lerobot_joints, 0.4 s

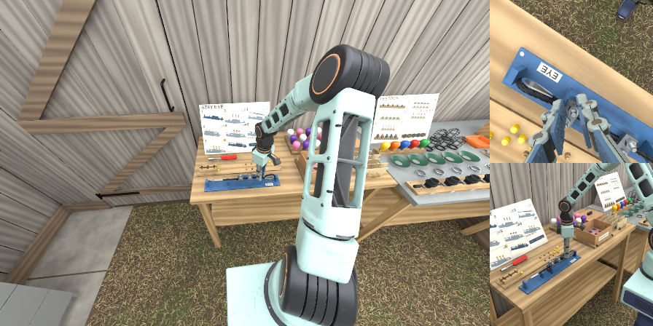R joints 22 41 26 107 -28 38 -26, 511 -15 80, 1 0 -100, -73 68 -1, 18. Torso joints 438. Base. Camera 0 126 725, 68 -8 -73, -12 -99 0
{"j1.pos": 21.8, "j2.pos": 40.7, "j3.pos": 25.6, "j4.pos": 106.9, "j5.pos": -27.6, "j6.pos": 37.8, "j7.pos": -26.5, "grip.pos": 13, "t1.pos": 438.2, "forward.pos": 0.0, "left.pos": 0.0, "turn_left.pos": 0.0}

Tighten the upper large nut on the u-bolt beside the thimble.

{"j1.pos": 20.4, "j2.pos": 40.3, "j3.pos": 23.8, "j4.pos": 107.0, "j5.pos": -25.3, "j6.pos": 37.3, "j7.pos": -21.4, "grip.pos": 6, "t1.pos": 438.3, "forward.pos": 0.0, "left.pos": 0.0, "turn_left.pos": 0.0}
